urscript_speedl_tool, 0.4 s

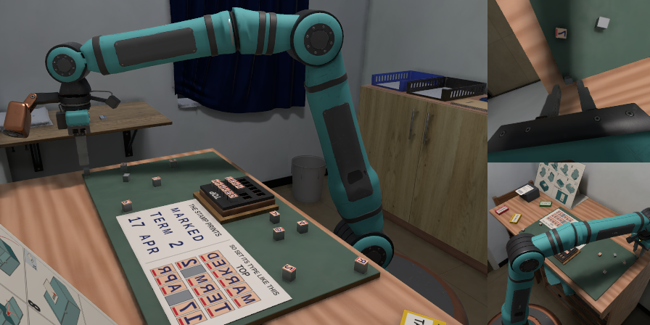R -386 348 940, 0 100 0, 36 0 -93, 31. Camera 404, 0 36 93, 100 0 0

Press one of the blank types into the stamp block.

speedl(in_tool([0.000, 0.004, -0.001, 0.00, 0.00, 0.00]), a=5)
rq_move(182)
